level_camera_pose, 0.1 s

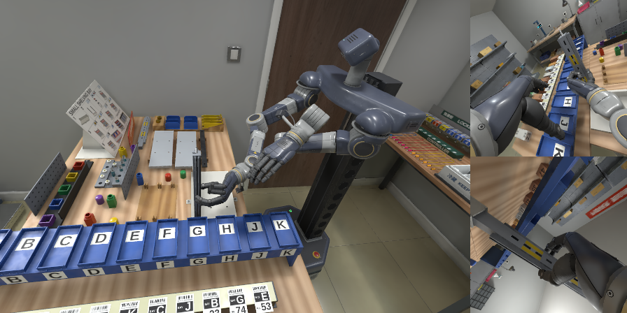R -64 584 535, -99 -1 -17, 17 2 -99, 35, tips 17 21 124, 24 71 125, 6 71 126, -10 40 57, -19 35 59. L 138 480 545, -25 96 -14, 72 28 63, 96, tips 15 12 123, 21 -106 124, 4 -106 125, -13 -107 122, -28 -104 102. Base. Camera 1610, 6 61 79, 100 -10 0
R484646384401499483517502401035t500500500i500500500m500500500r500500500l500500500 L534620386475596486572528563096t500500500i500500500m500500500r500500500l500500500 B500500500

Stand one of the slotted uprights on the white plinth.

R484649384401499483517502401020t502535488i497482495m499483494r500500499l501500500
